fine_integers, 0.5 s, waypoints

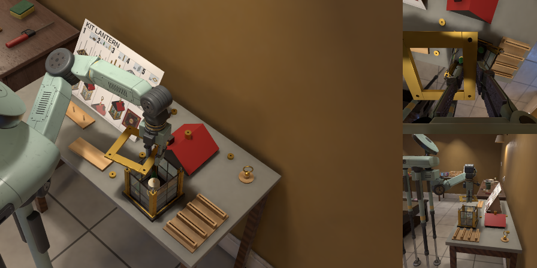R 529 -229 220, -1 1 -100, 12 -99 -1, 25. Base. Camera -303 -812 1504, 59 30 -75, 54 -84 8
52922,-22904,21994,-31257,-1893,126,2516,0,0,0

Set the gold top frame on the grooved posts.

51352,-29365,19594,-31209,3049,79,1400,-36,-31,0
